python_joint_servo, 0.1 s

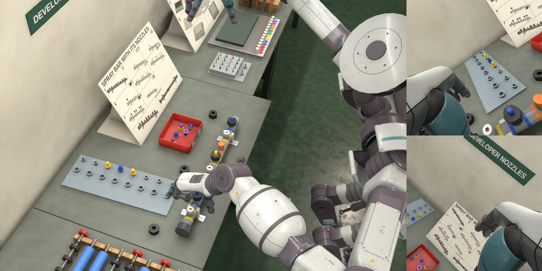R joints 147 47 -62 105 83 -108 54, 682 -195 501, 0 0 -100, 100 0 0, 119, tips 21 -14 152, 30 130 154, 6 130 155. L joints 147 73 -109 126 67 -56 47, 689 283 133, 7 -2 -100, -97 25 -7, 85, tips 22 13 152, 22 -129 153, 8 -54 93. Torso joints 269. Base. Camera 605 1161 1398, 4 -68 -73, -99 -10 4
right.servo_j([2.565, 0.815, -1.084, 1.832, 1.442, -1.882, 0.949])
right.gripper.move(0.119)
right.move_thumb(0.021, -0.014, 0.152)
right.move_index(0.030, 0.130, 0.154)
right.move_middle(0.006, 0.130, 0.155)
left.servo_j([2.562, 1.278, -1.894, 2.196, 1.162, -0.979, 0.813])
left.gripper.move(0.085)
left.move_thumb(0.022, 0.013, 0.152)
left.move_index(0.022, -0.129, 0.153)
left.move_middle(0.008, -0.054, 0.093)
torso.move(0.269)
base.move(0.000, 0.000, 0.000)

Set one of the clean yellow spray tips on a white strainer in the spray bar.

right.servo_j([2.565, 0.815, -1.084, 1.832, 1.442, -1.881, 0.949])
left.servo_j([2.576, 1.262, -1.903, 2.185, 1.169, -0.978, 0.817])
left.gripper.move(0.077)
left.move_thumb(0.021, 0.004, 0.153)
left.move_index(0.022, -0.126, 0.153)
